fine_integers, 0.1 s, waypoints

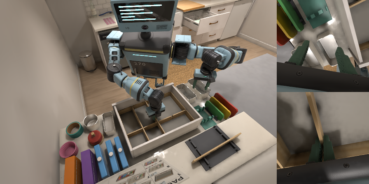R 487 141 40, 0 0 -100, -62 79 0, 5. L 298 389 195, 0 0 -100, -1 -100 0, 61. Base. Camera 957 198 802, -65 -21 -73, -26 97 -6
48696,14144,3992,10275,-29685,15,536,29812,38879,19528,-31414,82,-6,6087,0,0,0

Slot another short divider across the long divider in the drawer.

48691,14166,3633,10266,-29730,15,2236,29968,38857,19523,-31512,95,-36,6087,6,-8,1
